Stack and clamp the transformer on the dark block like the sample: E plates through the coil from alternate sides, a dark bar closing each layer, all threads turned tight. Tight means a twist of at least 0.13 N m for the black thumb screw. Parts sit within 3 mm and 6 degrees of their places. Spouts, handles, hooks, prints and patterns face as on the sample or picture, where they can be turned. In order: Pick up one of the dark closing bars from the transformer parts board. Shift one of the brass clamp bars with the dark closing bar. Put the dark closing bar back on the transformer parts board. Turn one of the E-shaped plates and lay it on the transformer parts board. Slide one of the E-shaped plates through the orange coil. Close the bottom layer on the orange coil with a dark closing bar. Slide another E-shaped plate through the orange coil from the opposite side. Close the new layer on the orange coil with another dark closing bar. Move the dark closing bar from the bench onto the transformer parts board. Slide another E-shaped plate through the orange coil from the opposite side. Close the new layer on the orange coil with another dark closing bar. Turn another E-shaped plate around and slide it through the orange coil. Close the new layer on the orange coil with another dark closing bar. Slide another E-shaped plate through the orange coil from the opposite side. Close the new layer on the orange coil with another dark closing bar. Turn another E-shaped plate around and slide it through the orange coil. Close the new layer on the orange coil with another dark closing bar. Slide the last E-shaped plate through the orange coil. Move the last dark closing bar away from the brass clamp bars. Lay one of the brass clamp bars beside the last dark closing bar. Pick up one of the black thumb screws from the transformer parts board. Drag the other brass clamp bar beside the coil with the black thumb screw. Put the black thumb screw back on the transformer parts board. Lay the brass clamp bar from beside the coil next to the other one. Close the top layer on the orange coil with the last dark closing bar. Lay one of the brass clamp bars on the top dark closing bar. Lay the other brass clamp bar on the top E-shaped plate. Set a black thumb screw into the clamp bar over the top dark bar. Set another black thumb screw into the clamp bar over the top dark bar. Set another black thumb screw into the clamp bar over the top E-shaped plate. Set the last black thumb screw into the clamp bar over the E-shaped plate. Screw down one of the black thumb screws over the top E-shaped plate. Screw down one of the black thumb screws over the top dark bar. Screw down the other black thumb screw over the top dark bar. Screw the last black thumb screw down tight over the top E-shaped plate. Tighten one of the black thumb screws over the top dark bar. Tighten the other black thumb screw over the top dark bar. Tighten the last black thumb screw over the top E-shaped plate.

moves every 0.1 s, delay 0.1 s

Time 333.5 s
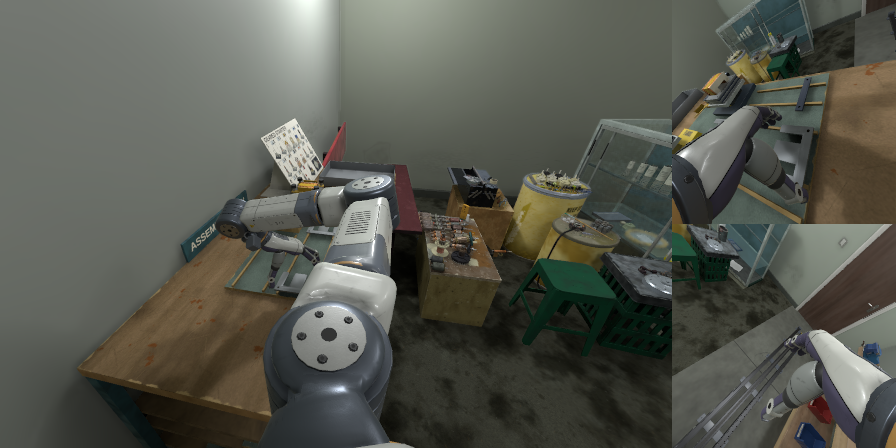C531 R642569246500600500599500512096t515488623i521606624m504606625r487607622l472604602e595547166 L473625391511599487407506463096t515518620i521388621m504388622r487387618l472390598e516559368 E583531

L500499498500531500500e491485501
L500499498500528500500e495487500
L500500498500525500500e495487500
L500500499500522500500e496489500
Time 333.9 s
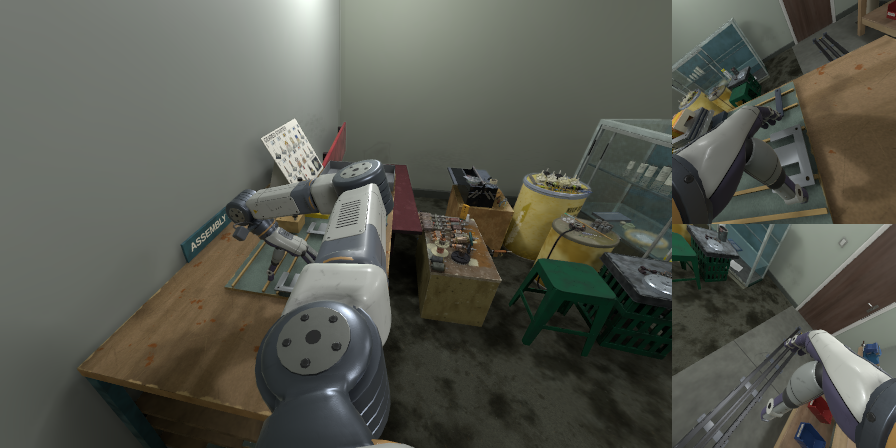C531 R642569246500600500599500512096t515488623i521606624m504606625r487607622l472604602e595547166 L473625390505599484400506507096t515518620i521388621m504388622r487387618l472390598e512553369 E583531

L500500499500517500500e496490500
L500501499500512500500e496491500
L501504499500507500500
L500506499e496495500
